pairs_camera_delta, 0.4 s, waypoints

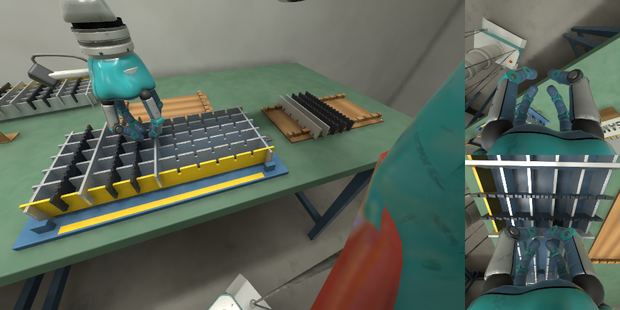R -161 -44 309, 0 72 69, 43 -62 65, 18, tips 0 -16 122, 11 0 121, 0 16 121, -15 0 122. L -478 157 -16, 0 72 69, -89 31 -32, 27, tips 0 21 123, 20 0 123, 0 -20 123, -20 0 123. Base. Head -44 44. Camera 267, 0 -72 -69

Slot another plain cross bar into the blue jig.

R: position x=+97 y=-40 z=+27 rotation rx=-0.4 ry=+0.0 rz=+0.0 grip=-4 thumb thumb_x=+0 thumb_y=+3 thumb_z=+0 index index_x=-2 index_y=+0 index_z=-1 middle middle_x=+0 middle_y=-5 middle_z=-2 ring ring_x=+4 ring_y=+0 ring_z=-1 | L: position x=+1 y=+0 z=+0 rotation rx=+0.2 ry=+0.1 rz=+0.2 grip=+1 thumb thumb_x=+0 thumb_y=+0 thumb_z=+0 index index_x=+0 index_y=+0 index_z=+0 middle middle_x=+0 middle_y=+0 middle_z=+0 ring ring_x=+0 ring_y=+0 ring_z=+0 | base forward=+0 left=+0 turn_left=+0.0
